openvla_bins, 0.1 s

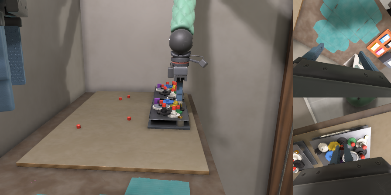R 124 -2 976, 0 97 26, -8 26 -96, 13. L -149 -14 281, 0 97 26, 34 24 -91, 110. Base. Camera 1153, 0 -97 -26

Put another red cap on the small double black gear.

127 129 128 128 128 128 0 128 128 128 128 128 128 255 128 128 128
